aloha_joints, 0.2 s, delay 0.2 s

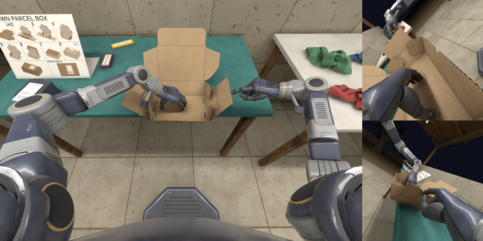R joints 59 50 -54 61 110 -89 -84, 518 -266 877, 16 54 -82, 24 79 57, 0, tips 33 78 95, 29 110 122, 5 40 64, -10 38 59, -22 37 55. L joints 30 72 -94 70 104 -54 -64, 529 41 796, 11 -1 -99, 2 100 -1, 86, tips 15 5 124, 21 -96 125, 4 -96 125, -12 -98 122, -28 -97 106. Torso joints 520. Base. Head 0 58. Camera 99 -1 1367, 53 0 -85, 0 -100 0
[0.527, 1.250, -1.639, 1.224, 1.819, -0.941, -1.114, 0.89, 0.015, 0.005, 0.124, 0.021, -0.096, 0.125, 0.004, -0.096, 0.125, -0.012, -0.098, 0.122, -0.028, -0.097, 0.106, 1.036, 0.880, -0.938, 1.068, 1.920, -1.555, -1.462, 0.00, 0.033, 0.078, 0.095, 0.029, 0.110, 0.122, 0.005, 0.040, 0.064, -0.010, 0.038, 0.059, -0.022, 0.037, 0.055, 0.520, 0.000, 0.000, 0.000, 0.000, 1.011]

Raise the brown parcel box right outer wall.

[0.519, 1.235, -1.650, 1.205, 1.811, -0.936, -1.128, 0.87, 0.015, 0.002, 0.125, 0.021, -0.096, 0.125, 0.004, -0.096, 0.125, -0.012, -0.098, 0.122, -0.028, -0.098, 0.106, 1.096, 0.948, -1.009, 1.315, 1.777, -1.383, -1.050, 0.00, 0.033, 0.078, 0.095, 0.029, 0.110, 0.122, 0.005, 0.040, 0.064, -0.010, 0.037, 0.060, -0.021, 0.037, 0.055, 0.520, 0.000, 0.000, 0.000, -0.002, 1.010]
